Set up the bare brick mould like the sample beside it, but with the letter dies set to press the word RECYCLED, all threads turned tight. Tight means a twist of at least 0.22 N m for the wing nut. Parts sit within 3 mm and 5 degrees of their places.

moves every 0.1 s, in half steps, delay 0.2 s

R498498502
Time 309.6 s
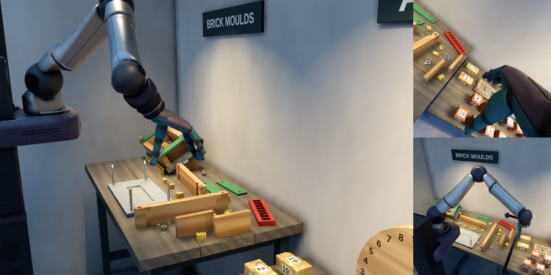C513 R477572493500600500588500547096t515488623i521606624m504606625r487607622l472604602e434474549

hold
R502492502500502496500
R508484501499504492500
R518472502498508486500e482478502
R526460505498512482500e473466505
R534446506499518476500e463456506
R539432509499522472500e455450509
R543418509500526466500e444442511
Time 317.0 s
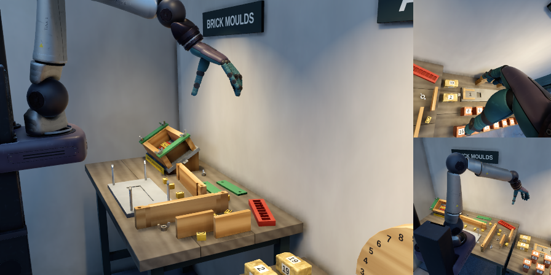C513 R504535523500600500600500496096t515488623i521606624m504606625r487607622l472604602e395452540

R496558500e500558500
R498556500e500558500
R498554500e500558500
R498554500e500558500
R498556500e500558500
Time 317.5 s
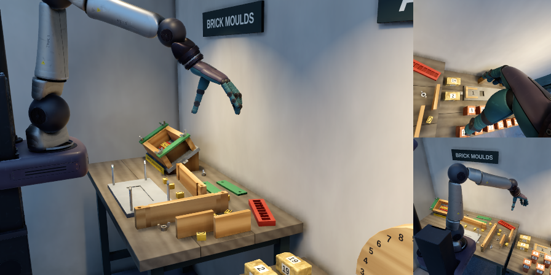C513 R504547523500600500600500496096t515488623i521606624m504606625r487607622l472604602e395464539

R498556498e500558500
R498558498e500558500
R498556500e500558500
R498556500e500558500
R498558500e500558500
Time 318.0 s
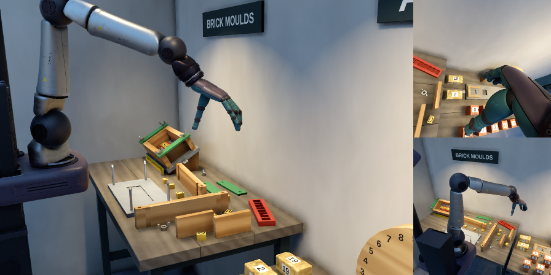C513 R504559523500600500600500496096t515488623i521606624m504606625r487607622l472604602e395475540

R498554500e500558500
R498556500e500558500
R498554500e500558500
R498558500e500558500
R498556500e500558500
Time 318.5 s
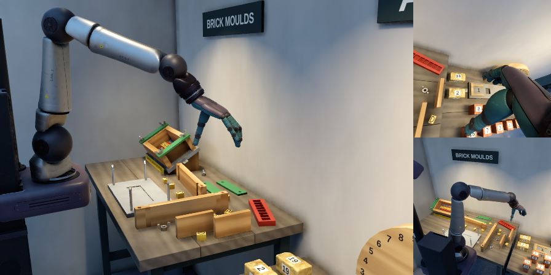C513 R504570523500600500600500496096t515488623i521606624m504606625r487607622l472604602e395487540

R498558498e500558500
R498556498e500558500
R498556498e500558500
R498556500e500558500
R498556500e500558500
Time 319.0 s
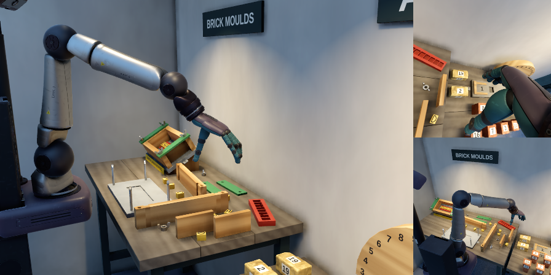C513 R504582523500600500600500496096t515488623i521606624m504606625r487607622l472604602e395499539

R498552500e498556500
R498546500e496556501
R498534500e496548501
R498524500e498534502
hold
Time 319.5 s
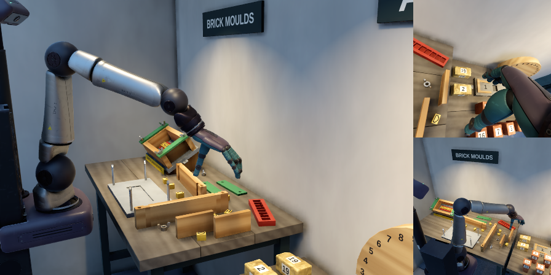C513 R504593523500600500600500496096t515488623i521606624m504606625r487607622l472604602e395510540

hold
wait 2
Rm500499500
Ri498500500m500485500r500492501l500499501
Ri496500500m500453485r500462496l502480507
Ri495500500m501446465r502438471l505448498
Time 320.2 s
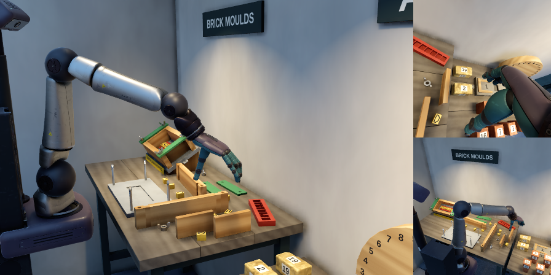C513 R504595523500600500600500496096t515488623i521606624m504606625r487607622l472604602e395514540

Rm502461454r502449450l507439471
Ri498500500m502484466r503477453l505462452
Rl502489465
Rl500501484
Rr500500498
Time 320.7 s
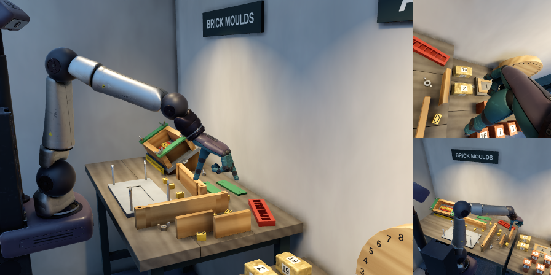C513 R504595523500600500600500496071t515488623i516604624m506545579r490540575l479538576e395514540

R507504509t500511501i500489501r500500499l500500497
R521510529i500489502
R540524555t500513501
R559544582t500505500i500495500
R572564602500498500500t500504500
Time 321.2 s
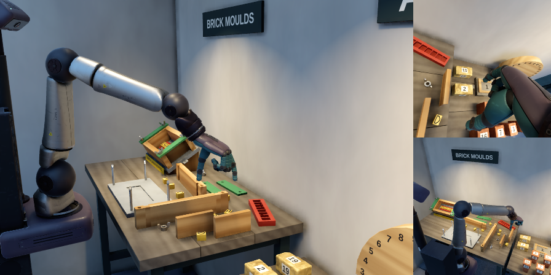C513 R505595525500600500600500496058t515497624i515596625m506543575r490540567l478539560e396515540

R581578613i500496500
R582586617t500508500i500495500m500500499r500500499
R582590619500498498500t500501500i500499500
R582592619500496498500
R582592617500494498500
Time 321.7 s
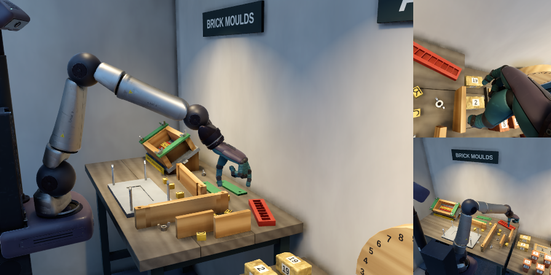C513 R519608544499600500600501497046t515505624i515589626m506543574r490540566l478539560e411519543

R579594612500492498500m500500501
R575594608500490498500
R565588595500488498500
R550574573500488498500
R531554546500490498500
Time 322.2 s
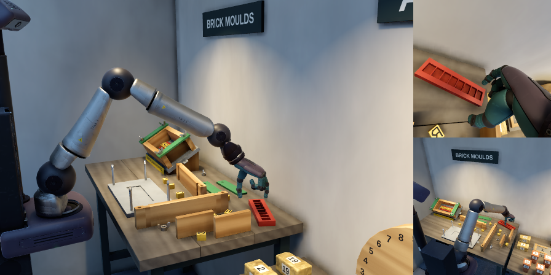C513 R536627567499600500600501501047t515504624i515589625m506543574r490540566l478539559e432531555

R515530524
hold
hold
hold
hold
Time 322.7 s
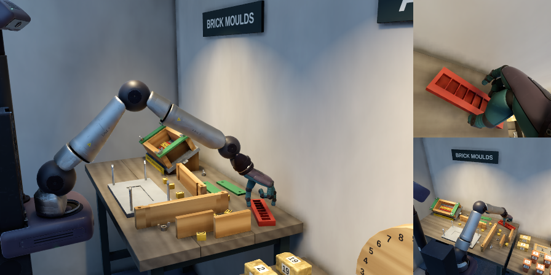C513 R543637577500600500600500507047t515504624i515590625m506543575r490540566l478539559e440540559

R498518500t500501500i500499500
R498534500502498500500t500506500i500494500
R498536500t500512500i500488500
Rt500502500i500498500m500500499
R498508498500500500500t500507500i500493500m500500498r500500499l501501499
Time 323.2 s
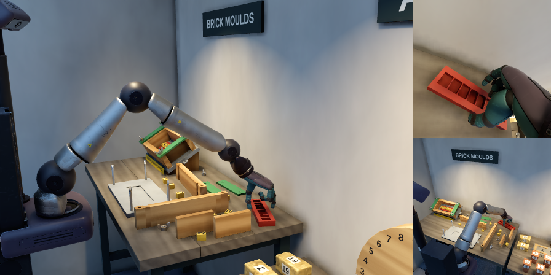C513 R543641578500600500600500508041t515508624i515585625m506543575r490540566l478539559e441541560

Rt501513499i501488499m500500497r500500497l501500497
Rt501517498i501484498m500500497l501500497
Rm500500497r500500497
Rt500517498i501484498m500500497r500500497l500500498
Rm500500497l500500498
Rm500500497r500500497l500501498
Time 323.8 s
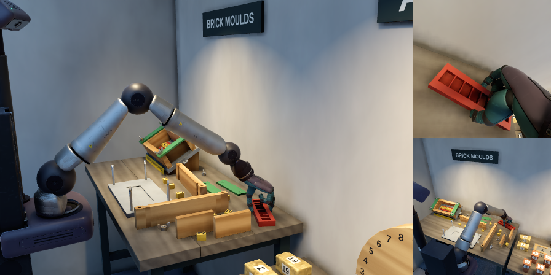C513 R543642577500600500600500508032t515514624i515580625m506543571r490540563l479539556e443542559

Rm500500497l501501498
R498484500m500500497r500501497l500501498
R498458500
R487424504m500501498l500501498
R466390514t501516497m500501498r499501499
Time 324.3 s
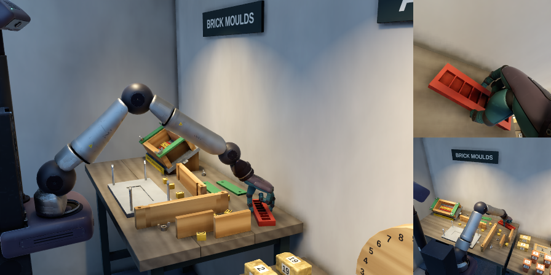C513 R543642577500600500600500508032t515514625i515580626m506543566r491540558l479540553e443542559

R433380524
R403388536500498500500
R380408546m500501499r500501499l500501500
R367426550
R358442553500498502500
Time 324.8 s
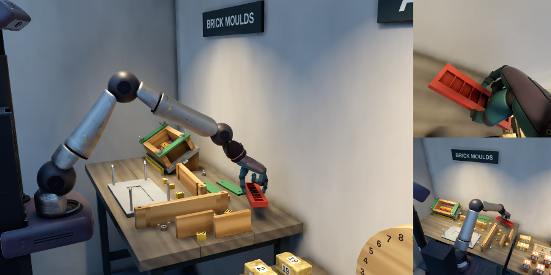C513 R535624581500600500600500508033t515514624i515580626m506544563r490541557l479541551e430531559

R355452553500496500500
R352460554
R350468554500496500500
R348474556500496502500
R348482556500494502500
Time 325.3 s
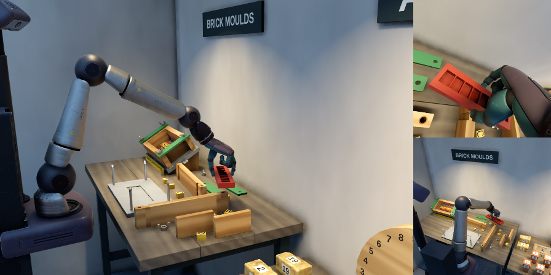C513 R507612592501600500600499510033t515514624i515580626m506545562r490542556l478542551e406519560

R348486556500494502500
R348492554500492502500
R348498554500490500500
R350506554500488500500
R350514554500486500500
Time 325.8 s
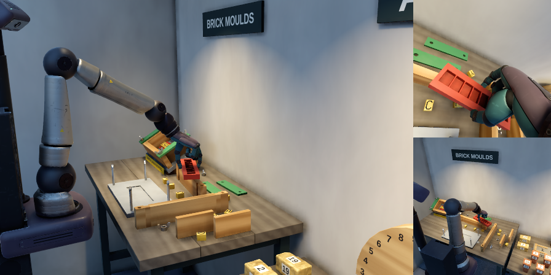C513 R477609604500600500599500514033t515514624i515580626m506545562r490542556l478542551e386514552

R350522554500484502500
R355536553500478502500
R361552551500472500500
R380574542500468500500
R410596531500470500500
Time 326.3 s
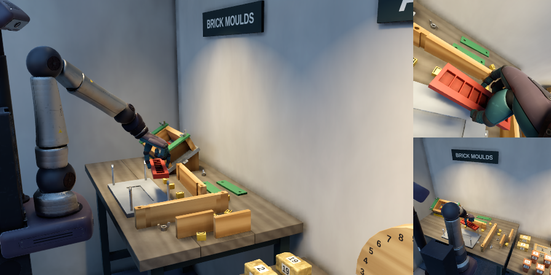C513 R447613615500600500597500524033t515514624i515580626m506545562r490542556l478542551e380513543

R443604519500476502500
R471598509
R486574500
R494544497
hold
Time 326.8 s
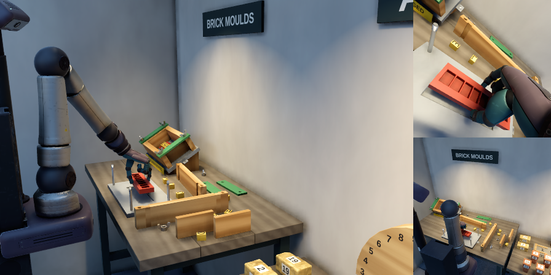C513 R429631622501600499591500541033t515514624i515580626m506545562r490542556l478542551e383514553

hold
hold
hold
hold
hold
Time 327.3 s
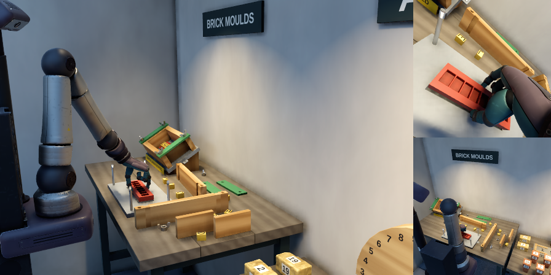C513 R429637622500600500591500542033t515514624i515580626m506545562r490542556l478542551e384515558

R500496496
hold
hold
R500500498502500498500
R498504498502498496500
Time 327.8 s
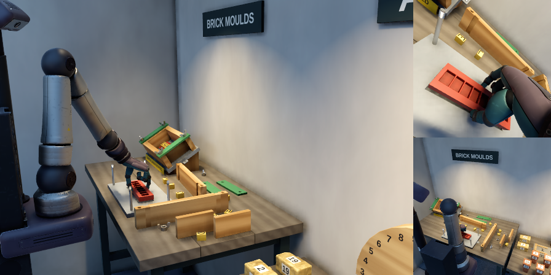C513 R429637622500600500591500542033t515514624i515580626m506545562r490542556l478542551e384514558

R498508498
R499508496500500496500
R499508496
R499508496
hold
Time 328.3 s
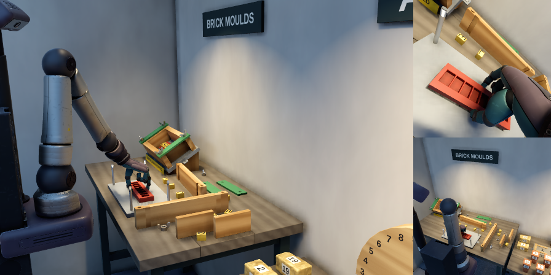C513 R429638622502600500591498542033t515514624i515580626m506545562r490542556l478542551e384515560

R500502498
hold
hold
hold
R500502498t501508499i501491499
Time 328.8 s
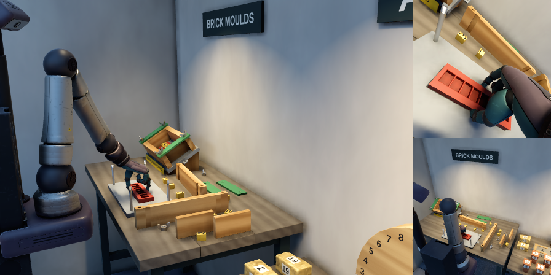C513 R429639622502600500591498542033t515514624i515580626m506545562r490542556l478542551e385515561

Rt500501500i500500501
R500498498t500498500i500502500
R502492496t500496500i500504500
R506472497500504500500t500492500i500508499m500499503r500499502l500499501
R512454497500514500500i500506499m500499506r500497503l501498505
R531448498500534500500t500496500i500503500r500499506l500499503
R551452496500556502500t500505500i500495500m500499509r500500508l501498507
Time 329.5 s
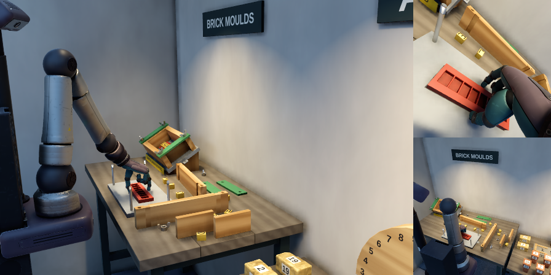C513 R429638622502600500591498541041t515509624i515585626m506545563r490542557l478542551e384515560

R573462497500576502500t500507500m500499506l500499505
R585472496500590502500t500505500m500500504
R591482495500596502500t500505500i500495500
R594490493500600502500t500510500i500490500m500500497r500500497l501500498
R594498493502600500500t500508500i500490500m500500501r500499500l501500500
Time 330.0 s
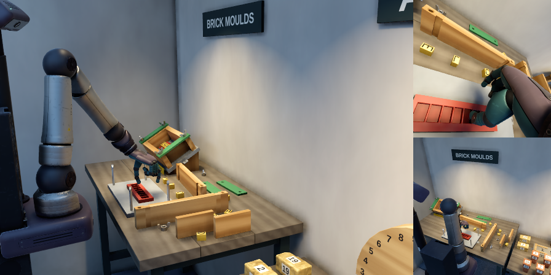C513 R440629621502600500600498504037t515511624i515583625m506543573r490541566l478539559e385515561

R594506493502600500500t500502500i500497500m500500501r500500501
R592516493500598500500t501508499i501492499m500500499r500500499l500500499
R585526494500592500500t500503500i500498500m500500501r500500501l500500501
R569538494500574500500t500499500r500500501l500500501
R549544496502552500500t500504499i500495499m500500501r499500500l500499500
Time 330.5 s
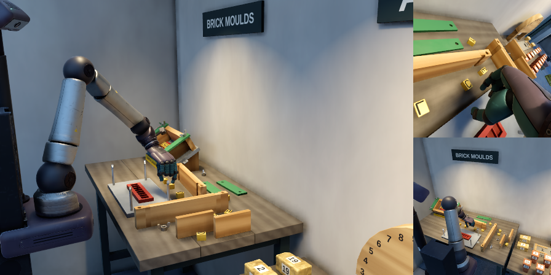C513 R459629621500600500579500439023t515520624i515572625m506544573r490540565l479539559e395522579

R529534495502530500500t500499500i499500500r499500500l500499500
R513520496t500505500i500496500r500500499l500500499
Rt499499501i499503501r500500501l500501500
Ri500502500
hold
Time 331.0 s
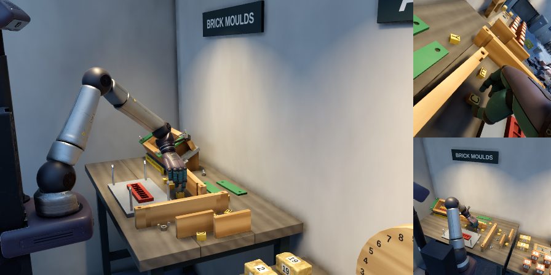C513 R469636620500600500552500415017t516523624i515569625m507543574r490540565l479539559e404531591

Rt500499500i500501500
R500508498t500501500i500499500
R500526498t500501500i500499500
R502534496t500512500i500489500
R500528496t500504499i500497499r500500499
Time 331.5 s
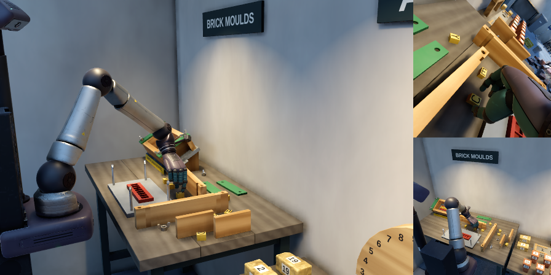C513 R469637620500600500552500414018t515523624i515570625m507543574r490540566l478540559e404531591

R500514496t501508498i501492498m500500498r500500498l501500498
Rt500503500i500496500m500500501r501500500l501500500
Rt500497501i500499501r500500501
Rt500499500i500501500m500500501r500500501
Rt501504498i501497498m500500498r500501498l500500499
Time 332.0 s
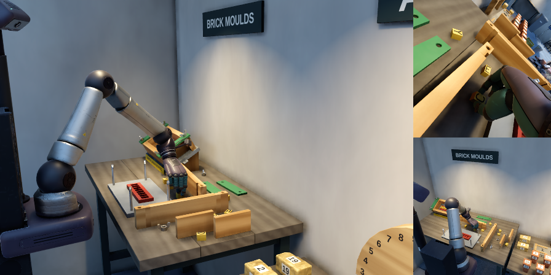C513 R469642620500600500552500414007t515531624i515563625m507543574r490540565l479539559e405533593

Rt501514497i501489497m500500497r500500497l500500497
Rt501512497m500500497r500500497
Rm500500497r500500497l501500498
R498494498500498500500m500500497r500500497l501501498
R498474498500492500500m500500497r500500497l500501498
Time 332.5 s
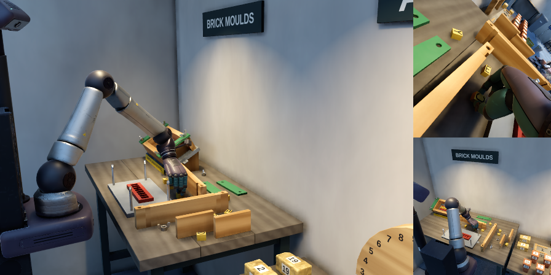C513 R469642620500600500552500414005t515532624i515562625m507543571r490540563l479540556e405533593

R496448498500482500500m500500497r500500497l500500498
R492426499500462500500i502490497m500500497r500501497l500500498
R488420499500442500500
R484424500500424498500t500509498m500500497r500501498l500501498
R480432500500412498500
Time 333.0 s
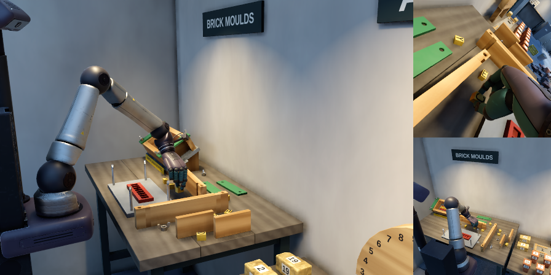C513 R468634620500600500562500422005t516533624i516562625m507544566r490541558l479540553e402530589

R478440499500408500500
R476446499500406500500t501510497m500501499r499501499l500501499
R474452499500406500500
R470456500500406500500
R470458500500406500500
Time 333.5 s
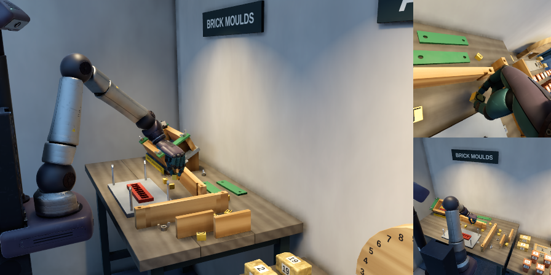C513 R465621621500600500596500471005t515532624i516562625m507544563r490542556l478542551e393519571

R468462500500408500500
R468466500500412500500
R468470500502418500500
R470474500502422498500
R472478499502428498500
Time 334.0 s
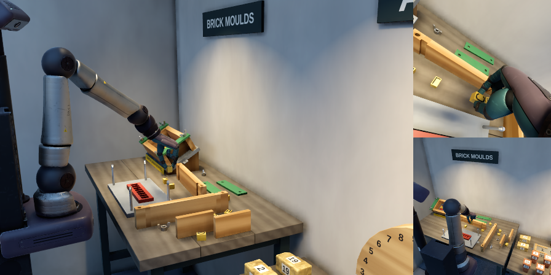C513 R458614621499600499594501534005t515532624i516562625m507545563r490542556l478542551e387514553

R474480501500432498500
R472482501500432498500
R469484502500432500500
R466486502502430500500
R457488505502422500500
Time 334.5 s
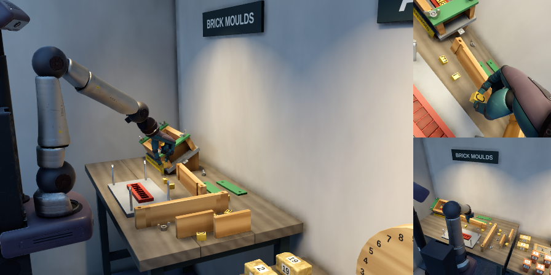C513 R453610621500600499567501574005t515532624i516562625m507545563r490542556l478542551e383513546

R451490506502414500500
R443498507502408500500
R437510506502406500500
R429530505502406500500
R425552505502410500500
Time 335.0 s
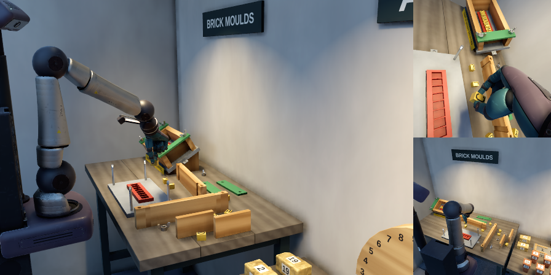C513 R443609623500600499517501599005t515532624i516562625m507545563r490542556l478542551e383513546

R431582506502424500500
R441606505502442500500e579516542
R460608501500462500500
R476594499
R488560497
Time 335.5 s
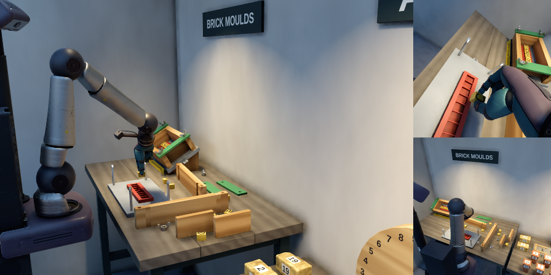C513 R430623624500600499464501593005t515532624i516562625m507545563r490542556l478542551e393515552

hold
hold
R498502498
R498500498
hold
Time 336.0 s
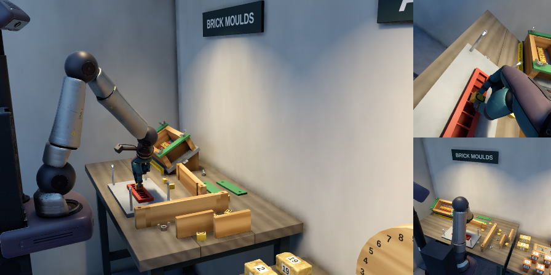C513 R428633624501600499459501591005t515532624i516562625m507545563r490542556l478542551e402517556

R498498498502500500500
R496500498506504501500
R497504496506506503500
R497508496
R498510498
R498512498502500500500
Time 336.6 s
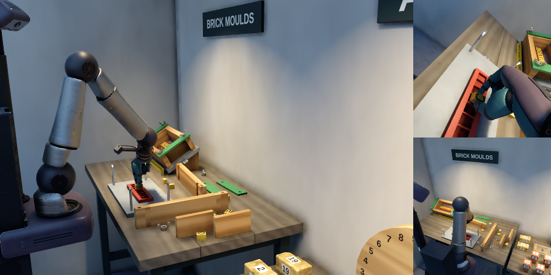C513 R428634624500600501460499592005t515532624i516562625m507545563r490542556l478542551e403517556

R498510498t502509498r500501499
hold
R498502498
hold
hold
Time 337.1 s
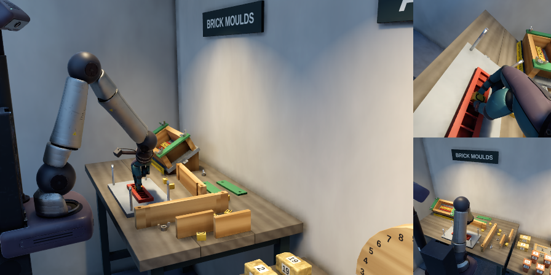C513 R427636624499600502461498592006t516532624i516561625m507545563r490543556l478542551e404518557

R498500498t501508498i500492498
Rt500503499i500497499
R500498498t500499500i500501500
R500490500
R502472502t500498500i500502500
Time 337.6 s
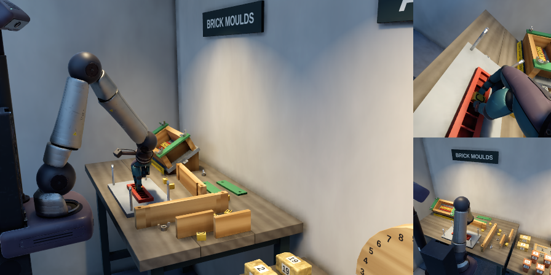C513 R427637624499600502461498592007t515531624i515562625m507545563r490543556l478542551e405518557

R508456513t500496500i500504500
R527454546t500487500i500512500m500499504r500499502l500499501
R547464580t500489500m500500506r500498506l501498505
R567484615500502500500m499500506r500499504l500498503
R578502636m499500506r500499507l501499505
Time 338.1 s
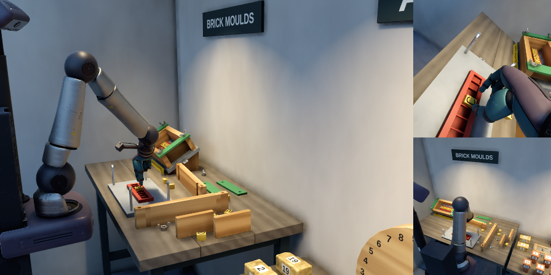C513 R430631628499600502461498592020t515522625i516571625m507544566r490542557l478541552e402517556

R581518643498504500500m500499505l501499504
R578530638i499501500r500500504l501499504
R563536612498504498500r500500502l500500502
R546536582498506498500l500500501
R526526548
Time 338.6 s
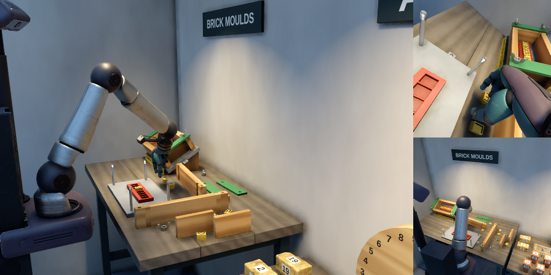C513 R445633655499600501462499592026t515518624i515575625m507543574r490540565l479539559e417526572

hold
hold
hold
hold
R498516498t500502500i500499500
R498532498t500506500i500494500e508514513
